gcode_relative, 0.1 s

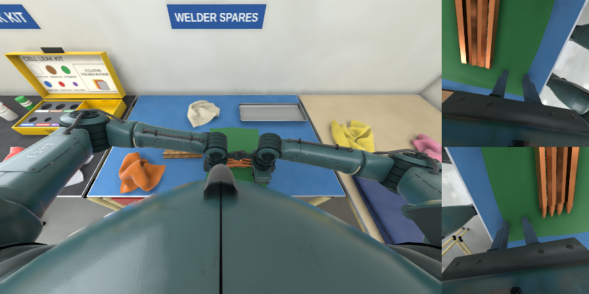R 337 -132 813, 0 0 -100, 100 0 0, 28. L 341 11 814, 0 -1 -100, -100 0 0, 31. Base. Head 0 54. Camera 101 0 1349, 58 0 -81, 0 -100 0

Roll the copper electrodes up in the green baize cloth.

T1 G91 G1 X1.2 Y0.3 Z-0.1 A0.0 B0.0 C0.0 S23.6
T2 G91 G1 X0.7 Y0.0 Z0.0 A0.0 B0.0 C0.0 S24.3
